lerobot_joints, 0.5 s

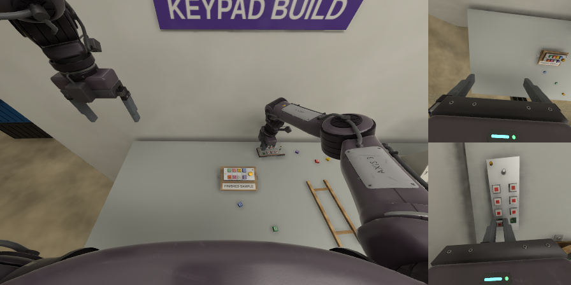R joints 81 21 -117 39 -63 17 19, 621 -279 37, 0 0 -100, -100 -10 0, 15. L joints -17 141 35 109 -78 48 137, 432 276 431, 0 0 -100, 0 -100 0, 110. Torso joints 850. Base. Head 0 51. Camera 133 0 694, 62 0 -78, 0 -100 0
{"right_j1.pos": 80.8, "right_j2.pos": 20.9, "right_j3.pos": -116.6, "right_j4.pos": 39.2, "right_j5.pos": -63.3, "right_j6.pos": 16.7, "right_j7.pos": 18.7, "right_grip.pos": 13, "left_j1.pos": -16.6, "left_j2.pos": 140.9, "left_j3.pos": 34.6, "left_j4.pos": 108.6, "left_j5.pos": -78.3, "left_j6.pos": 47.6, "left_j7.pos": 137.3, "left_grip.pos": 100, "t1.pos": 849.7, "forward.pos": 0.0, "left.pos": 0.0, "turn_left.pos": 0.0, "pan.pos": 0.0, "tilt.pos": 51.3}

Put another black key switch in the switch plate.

{"right_j1.pos": 78.9, "right_j2.pos": 18.4, "right_j3.pos": -117.6, "right_j4.pos": 34.5, "right_j5.pos": -62.3, "right_j6.pos": 18.5, "right_j7.pos": 17.6, "right_grip.pos": 0, "left_j1.pos": -17.2, "left_j2.pos": 141.4, "left_j3.pos": 34.6, "left_j4.pos": 107.9, "left_j5.pos": -78.1, "left_j6.pos": 47.8, "left_j7.pos": 137.2, "left_grip.pos": 100, "t1.pos": 849.4, "forward.pos": -0.1, "left.pos": -0.1, "turn_left.pos": 0.0, "pan.pos": 0.1, "tilt.pos": 51.3}
